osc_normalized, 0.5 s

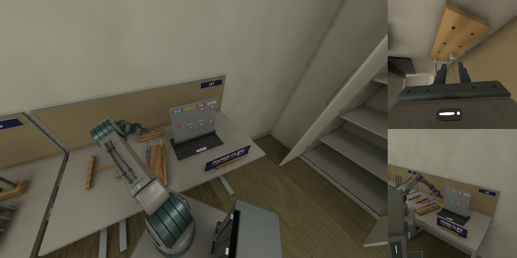R 575 -496 79, -21 -71 -67, 96 -29 1, 28. Base. Head -69 43. Camera -47 72 787, 26 -69 -68, -94 -35 0

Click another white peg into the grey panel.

[-0.001, -0.028, -0.020, -0.009, 0.018, 0.022, 0.49, 0.000, 0.000, 0.000, 0.000, 0.000]
